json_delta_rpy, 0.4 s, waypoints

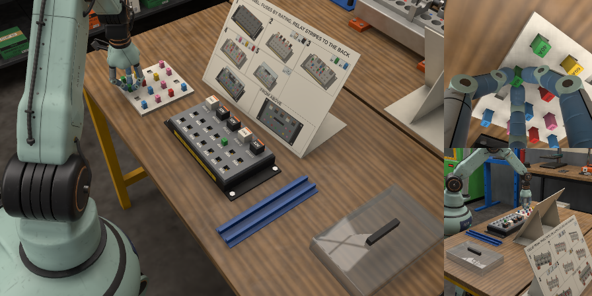R 384 347 34, 0 1 -100, 98 -18 0, 11, tips 0 -13 146, 12 6 147, -13 7 147. Base. Camera -138 -516 861, 48 45 -76, 68 -73 0

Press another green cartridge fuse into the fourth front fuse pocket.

{"arm": {"position": {"x": -2.0, "y": -26.9, "z": 27.5}, "grip": 0.00, "thumb": {"thumb_x": 0.0, "thumb_y": 7.0, "thumb_z": -3.3}, "index": {"index_x": -10.1, "index_y": -5.2, "index_z": -5.4}, "middle": {"middle_x": 9.4, "middle_y": -4.7, "middle_z": -5.1}}}
